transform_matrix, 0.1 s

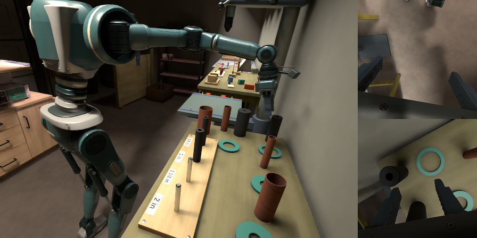R 380 -683 152, 0 -27 -96, -100 -7 2, 56. L 334 54 241, 0 0 -100, 0 100 0, 110. Base. Camera -367 -781 408, 74 52 -43, 59 -80 6
right matrix: 0.068 -0.998 0.003 0.380 -0.960 -0.067 -0.271 -0.683 0.271 0.015 -0.963 0.152; gripper: 0.056
left matrix: -1.000 -0.001 0.000 0.334 -0.001 1.000 -0.001 0.054 0.000 -0.001 -1.000 0.241; gripper: 0.110
base: 0.000 0.000 0.000

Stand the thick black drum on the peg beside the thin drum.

right matrix: 0.132 -0.991 0.033 0.406 -0.952 -0.136 -0.275 -0.696 0.277 0.005 -0.961 0.150
left matrix: -1.000 -0.001 0.000 0.334 -0.001 1.000 0.000 0.054 0.000 0.000 -1.000 0.241
